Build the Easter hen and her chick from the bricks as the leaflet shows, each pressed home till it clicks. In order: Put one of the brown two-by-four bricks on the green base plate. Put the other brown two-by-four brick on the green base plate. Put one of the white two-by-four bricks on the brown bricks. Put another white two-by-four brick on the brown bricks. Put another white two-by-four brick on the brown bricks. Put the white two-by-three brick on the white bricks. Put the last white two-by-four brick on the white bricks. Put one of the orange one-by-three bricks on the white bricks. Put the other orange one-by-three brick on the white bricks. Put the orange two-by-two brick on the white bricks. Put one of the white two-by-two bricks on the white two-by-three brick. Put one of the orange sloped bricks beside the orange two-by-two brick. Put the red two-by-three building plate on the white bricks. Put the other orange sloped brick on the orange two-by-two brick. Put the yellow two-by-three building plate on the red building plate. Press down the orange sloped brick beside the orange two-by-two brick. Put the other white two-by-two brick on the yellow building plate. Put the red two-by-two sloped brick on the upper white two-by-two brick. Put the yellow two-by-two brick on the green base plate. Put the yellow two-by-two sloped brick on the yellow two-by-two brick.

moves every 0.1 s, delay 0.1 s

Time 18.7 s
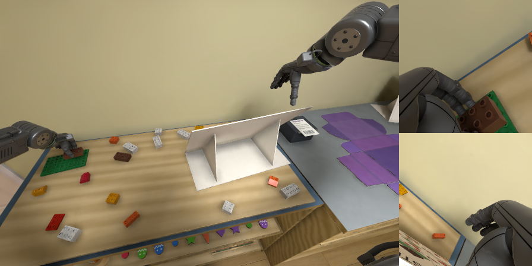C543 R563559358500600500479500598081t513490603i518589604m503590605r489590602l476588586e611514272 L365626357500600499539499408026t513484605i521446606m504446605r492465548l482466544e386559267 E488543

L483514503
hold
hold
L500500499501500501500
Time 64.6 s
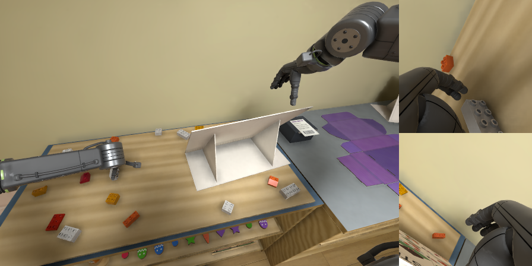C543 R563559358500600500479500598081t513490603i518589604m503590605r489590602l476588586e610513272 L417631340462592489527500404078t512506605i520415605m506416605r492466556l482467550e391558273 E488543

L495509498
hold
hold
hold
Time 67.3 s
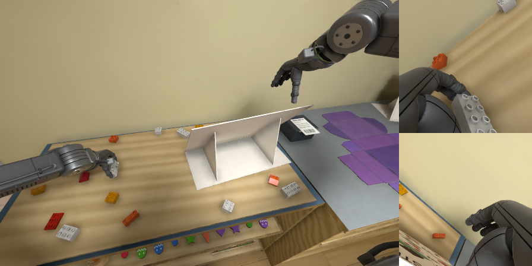C543 R563557358500600500479500598081t513490603i518589604m503590605r489590602l476588586e610513272 L416629340519598505526499404058t513498605i520427605m505427605r492466550l482467545e378560252 E488543

L494501498510499464500
L495501499509499468500
L495502499508498473500
L495502501508498476500r499499499l500499500
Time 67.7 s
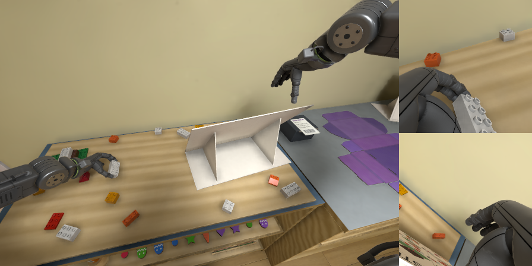C543 R563558358500600500479500598081t513490603i518589604m503590605r489590602l476588586e610513272 L416630339555582513526499403058t513498605i520428605m505427605r492466548l482466543e376562246 E488543

L496504500507498480500
L497504499506499483500
L497506498504499488500
L498508498503500493500
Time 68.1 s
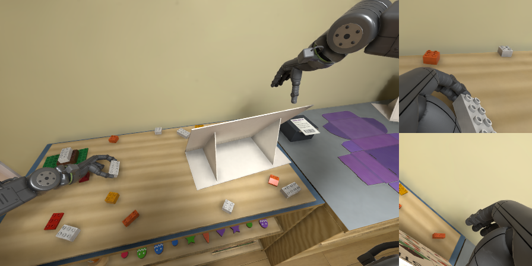C543 R563558358500600500479500598081t513490603i518589604m503590605r489590602l476588586e611513272 L415630340571567520527500404058t513498605i520428605m505427605r491465547l482465543e377573241 E488543

L500511499
L501511499
L501508499
L501505499
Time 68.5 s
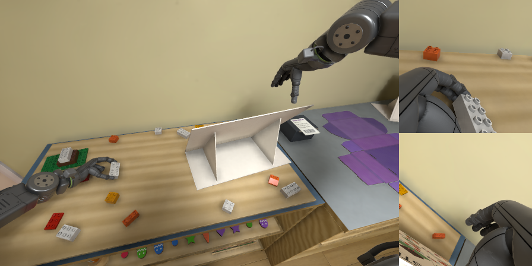C543 R563558358500600500479500598081t513490603i518589604m503590605r489590602l476588586e610513272 L415633340574564521527500404058t513498605i520428605m505427605r491465547l482465543e378577240 E488543

hold
hold
L502503499499500501500t500470496i498515499m500513498r500499500
L502503499499500502500t500486500i499507500m500506499
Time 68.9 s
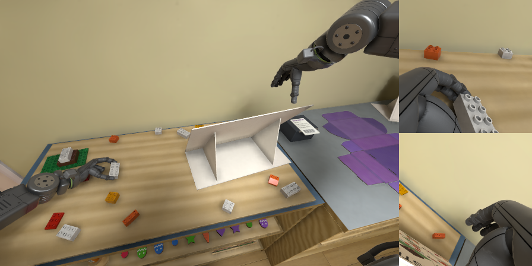C543 R563558358500600500479500598081t513490603i518589604m503590605r489590602l476588586e610513272 L414634340574564521527501404058t514498605i521428605m505427605r491465547l482465543e378578241 E488543

L502503499499500501500t500501500i500499500m499500500r500501500
L503503499500500500500t500501500m500499500r500501500
L503502499500500499500t500501500i500499500m500499500
L503500499t500501500i500498500m500497500
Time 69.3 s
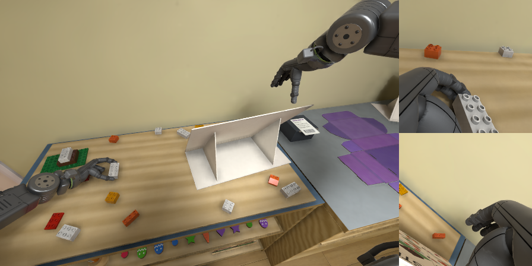C543 R563558358500600500479500598081t513490603i518589604m503590605r489590602l476588586e610513272 L414634340574564521527500404062t514500604i521426605m506426605r491465547l482465543e378578240 E488543

L502497499t500503500i500496500m499495500
L502493499t500509499i500488500m499487500r500501503l500500501
L502487500499500504500t499509499i499489500m499482500l501502503
L502481500498500508500m500489500r500501506l500501503
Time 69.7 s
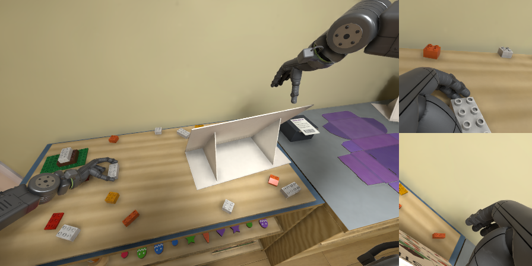C543 R563558358500600500479500598081t513490603i518589604m503590605r489590602l476588586e610513272 L415633340574564521527500404078t514507604i521416605m505417605r491466549l482465544e377576240 E488543

L504477500496500515500i499497499m500497500
L504474499494500520500l500500501e496444518
L503472499493500525500r500500502l500500501e498448515
L502472499492500528500l500500501e501461513
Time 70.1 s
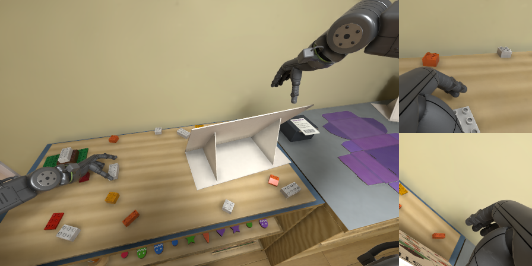C543 R563558358500600500479500598081t513490603i518589604m503590605r489590602l476588586e610513272 L416627340563576517527500404081t513511603i519413605m505410605r491467554l482466547e376561245 E488543

L502475500493499529500l500500501
L501482501494499525500l500500501
L501489501496499518500l500500501
Ll500500501
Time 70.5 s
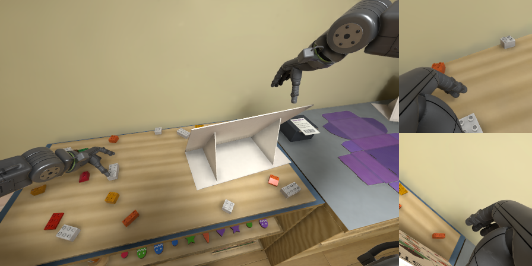C543 R563558358500600500479500598081t513490603i518589604m503590605r489590602l476588586e610513272 L416621339539592510527499404081t513511603i519414605m505410605r491467555l481466548e376554248 E488543

Ll501501502
Ll501500501
Ll501500501
Ll500500501
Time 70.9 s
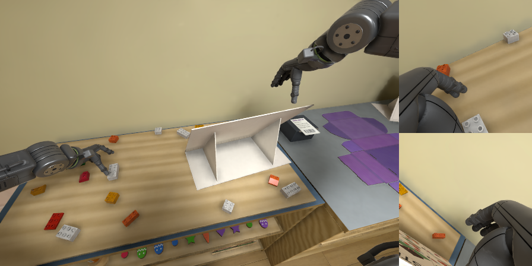C543 R563558358500600500479500598081t513490603i518589604m503590605r489590602l476588586e610513272 L416620340533594509527500404081t513511603i519413605m505410605r491467555l482467550e377554249 E488543

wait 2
L501497500499500505500t500498501i500502500m500503500
L502494500498500510500t500497501i500501500m500502500
L504496500495500519500t500488503i500505501m500506501r500499499l501500499
L504500499493500525500t500497501i501499499m500504500r500500501l501500500
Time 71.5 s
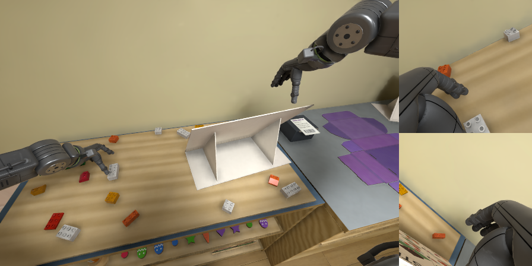C543 R563558358500600500479500598081t513490603i518589604m503590605r489590602l476588586e611513272 L416619340525597507527500404078t512506605i519419607m505413605r491466555l482467550e377553251 E488543

L504505499493500525500t500491502i501500500m500506500r500500499l500500499
L503507499495500520500t500503499i501494498m501500500r500500501l500501500
L502506499t500496501i500496499m500503500r500499500
Lt500504499i500494498m500498500r500500501e505497509
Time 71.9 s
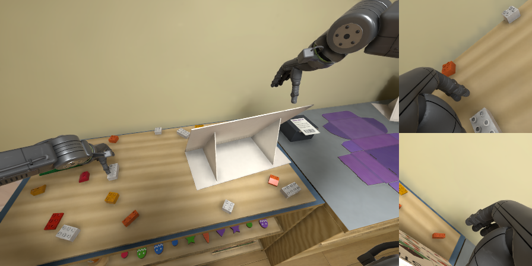C543 R563558358500600500479500598081t513490603i518589604m503590605r489590602l476588586e610513272 L416621339502600500527500404072t512503605i520419607m505417605r492466555l482468550e380552257 E488543

L500501499t500503499
L500500499500500501500i500497499
hold
hold
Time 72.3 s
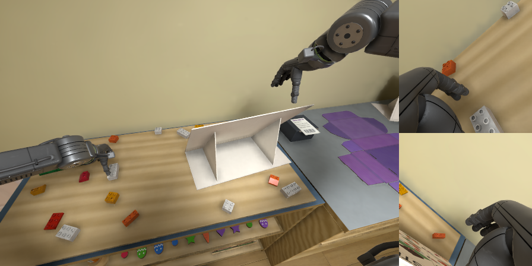C543 R563557358500600500479500598081t513490603i518589604m503590605r489590602l476588586e610513272 L416622339500600500527500404076t512505605i519418606m505415605r492466556l482468550e381551259 E488543

Re500494502 L500504499e502498504
L500509499
L500515498500501500500
L500520498
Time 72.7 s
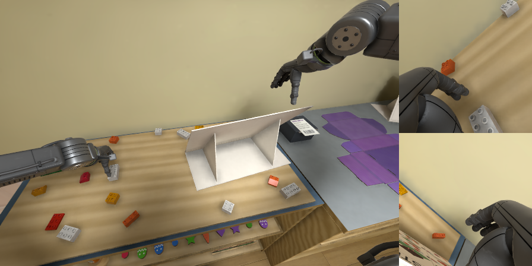C543 R563559358500600500479500598081t513490603i518589604m503590605r489590602l476588586e611513272 L416626339500600500527500404076t512505604i519418606m505415605r492466556l482468550e382552260 E488543

L500521499
L499520499500500500500
L500515499
L500511499
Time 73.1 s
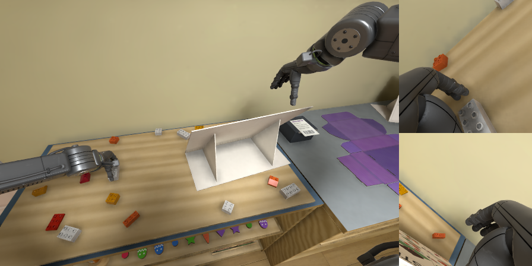C543 R563559358500600500479500598081t513490603i518589604m503590605r489590602l476588586e611513272 L416632339500600500526500404076t512505604i519418606m505415605r492466556l482468550e382556261 E488543

L500506499
hold
hold
hold
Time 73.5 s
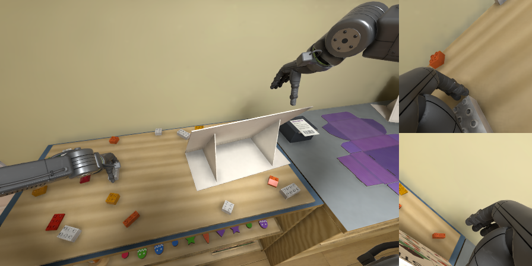C543 R563559358500600500479500598081t513490603i518589604m503590605r489590602l476588586e611513272 L416634339500600500527500404076t512505604i519418606m505415605r492466556l482468550e382557261 E488543

hold
L500501499t500495500i500499499m500505500
L500502499i500499499
L500502499t500495500i500499499m500505500
Lt500496500i501497498m500505500
Lt500495500i501497498m500505500
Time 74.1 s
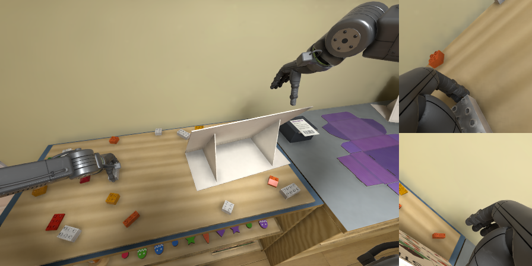C543 R563559358500600500479500598081t513490603i518589604m503590605r489590602l476588586e611513272 L416635339500600500527500404067t513500605i519421607m505421605r492466556l482468550e382557261 E488543

L500500499i501496498m500505500
Lt500501500i500492498m500501500
L500499499t500489500i500498499m500505499r500500499l500499499
L499493499t501477499i499505501m500511499r500500497l500499498
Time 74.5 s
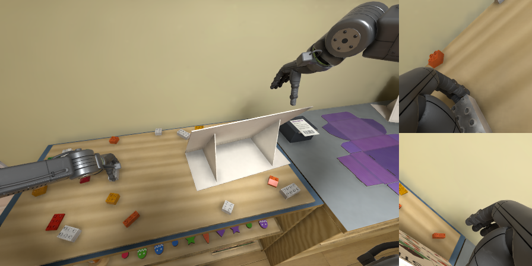C543 R563559358500600500479500598081t513490603i518589604m503590605r489590602l476588586e611513272 L416635339500600500527500404065t513498605i520417606m505424605r492466556l482468550e382557261 E488543

L497486500t502468495i499513502m500515497l501500498
L489478501t501472496m500517498r500500497l501500498
L478473504500499500500t501472495i500511501m500521497l501500498e495484490
L461471508r500500498
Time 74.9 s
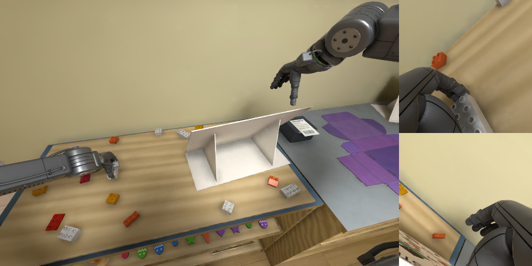C543 R563559358500600500479500598081t513490603i518589604m503590605r489590602l476588586e611513272 L415632339500600500527500404059t513493605i519421607m505423605r492466553l482467548e382556260 E488543

L447472511500498500500r500500498l500500498
L436475513500498500500t500471495r500500498
L430478514500498500500
L426483515500498500500i499509501r500499498l500499498e498495495
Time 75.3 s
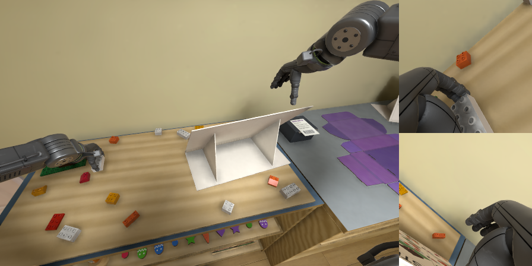C543 R563559358500600500479500598081t513490603i518589604m503590605r489590602l476588586e611513272 L398622343500600499528499404058t513494605i520422607m505424605r492467550l482467545e379551254 E488543

L425486516501497500500e501496502
L424490516e503503508
L426494515501497501500e506507514
L433500513r500499499l500499499
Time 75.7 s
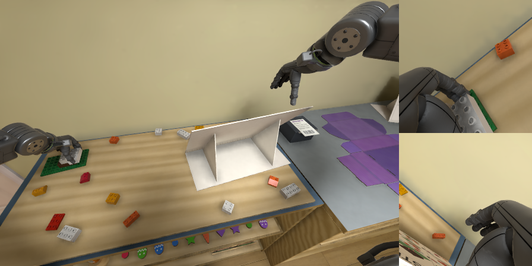C543 R563559358500600500479500598081t513490603i518589604m503590605r489590602l476588586e611513272 L375618348501600499531499405058t513494605i519422607m505424605r492466548l482466543e379551255 E488543

L443504511500498501500
L459509507
L474511504
L487509502i500509501r499499499
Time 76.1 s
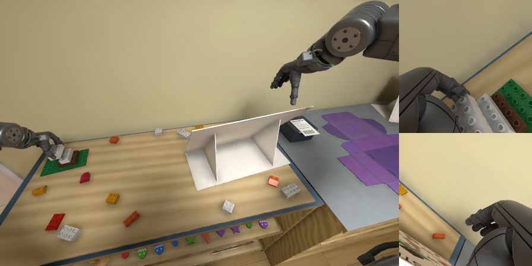C543 R563559358500600500479500598081t513490603i518589604m503590605r489590602l476588586e611513272 L357619352501600499533499405058t513494605i519422607m505424605r492465548l482465543e382555260 E488543

hold
hold
hold
hold
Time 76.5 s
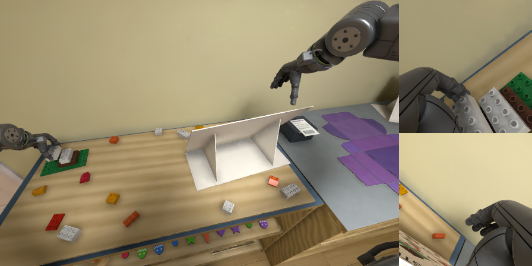C543 R563559358500600500479500598081t513490603i518589604m503590605r489590602l476588586e611513272 L355621352500600499533499406058t513494605i520422607m505424605r491464547l482465543e383557262 E488543

hold
hold
hold
L502499499
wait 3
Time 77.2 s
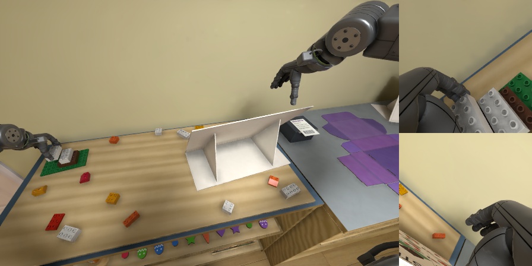C543 R563559358500600500479500598081t513490603i518589604m503590605r489590602l476588586e611513272 L355621352500600499533499406058t513494605i520422607m505424605r491464547l482465543e383557262 E488543

L499499497
L498501496501501501500
L498506496
L499511497
L501514498
